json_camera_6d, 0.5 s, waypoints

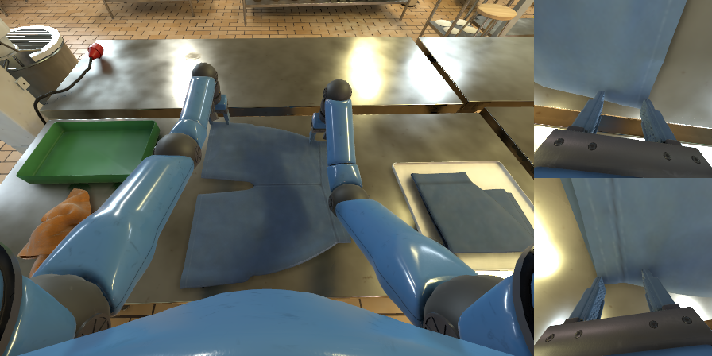R 205 -147 827, 0 45 89, -100 0 0, 59. L -195 -237 882, 0 38 93, -100 0 0, 58. Base. Head 0 57. Camera 643, 0 -54 -84
{"right": {"position": [0.205, -0.147, 0.827], "rotation": [-0.003, 0.893, -0.450, -1.000, -0.002, 0.001], "gripper": 0.059}, "left": {"position": [-0.195, -0.237, 0.882], "rotation": [-0.003, 0.925, -0.380, -1.000, -0.003, 0.001], "gripper": 0.058}, "base": [0.000, 0.000, 0.000], "head": [0.001, 0.999]}

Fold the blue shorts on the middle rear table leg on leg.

{"right": {"position": [0.206, -0.142, 0.835], "rotation": [-0.011, 0.885, -0.466, -1.000, -0.009, 0.006], "gripper": 0.059}, "left": {"position": [-0.195, -0.232, 0.891], "rotation": [-0.001, 0.922, -0.387, -1.000, -0.001, 0.000], "gripper": 0.058}, "base": [0.000, 0.000, 0.000], "head": [0.000, 0.999]}
